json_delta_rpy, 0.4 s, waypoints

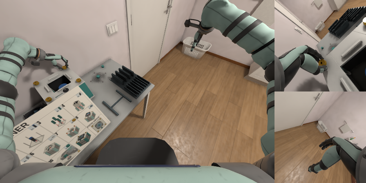R 620 -322 325, -3 0 -100, 84 -54 -3, 69, tips 12 -2 104, 18 80 105, 3 80 105. L 595 490 192, 0 -1 -100, -78 62 0, 18, tips 13 -25 104, 17 -55 105, 3 -55 104. Base. Head 0 52. Camera 102 0 621, 57 0 -82, 0 -100 0

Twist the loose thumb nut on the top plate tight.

{"right": {"position": {"x": 0.9, "y": -0.2, "z": -0.5}, "rotation": {"roll": 0.1, "pitch": 0.6, "yaw": -0.1}, "thumb": {"thumb_x": 0.1, "thumb_y": -0.5, "thumb_z": 0.2}, "index": {"index_x": 0.0, "index_y": 0.7, "index_z": 0.0}, "middle": {"middle_x": 0.0, "middle_y": 0.7, "middle_z": 0.0}}, "left": {"position": {"x": 0.4, "y": 1.2, "z": -0.7}, "rotation": {"roll": 0.1, "pitch": 0.1, "yaw": 0.1}, "grip": 0.30, "thumb": {"thumb_x": 0.0, "thumb_y": 4.2, "thumb_z": 0.4}, "index": {"index_x": -0.5, "index_y": -2.8, "index_z": 0.2}, "middle": {"middle_x": 0.1, "middle_y": -2.5, "middle_z": 0.3}}, "base": {"forward": 0.8, "left": -0.4, "turn_left": 0.0}, "head": {"pan": 0.0, "tilt": -0.1}}
